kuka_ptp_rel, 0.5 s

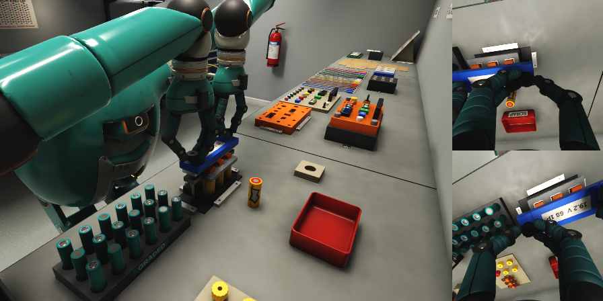R joints 121 53 -58 116 -70 104 -156, 392 -61 130, -1 1 -100, 34 94 0, 18, tips 0 -18 146, 12 17 147, -12 17 147. L joints 156 62 -102 119 -56 76 158, 392 80 129, 1 0 -100, 19 98 0, 19, tips 0 18 146, 12 -18 146, -12 -18 146. Torso joints 370. Base. Camera 680 -427 383, -44 76 -47, 86 52 4

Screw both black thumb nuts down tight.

R: PTP_REL {A1 2.73, A2 1.57, A3 -3.86, A4 0.33, A5 1.13, A6 -3.12, A7 31.49}
R: GRIP(0.4)
R: SET_thumb({thumb_x 0.0, thumb_y 11.2, thumb_z -5.0})
R: SET_index({index_x 0.0, index_y -9.4, index_z -3.5})
R: SET_middle({middle_x 0.0, middle_y -8.4, middle_z -3.4})
L: PTP_REL {A1 -5.12, A2 0.67, A3 6.08, A4 0.19, A5 -2.32, A6 3.03, A7 -30.17}
L: GRIP(0.0)
L: SET_thumb({thumb_x 0.0, thumb_y -17.2, thumb_z -8.8})
L: SET_index({index_x 0.0, index_y 11.9, index_z -4.6})
L: SET_middle({middle_x 0.0, middle_y 11.7, middle_z -4.9})
SET_torso({t1 1.0})
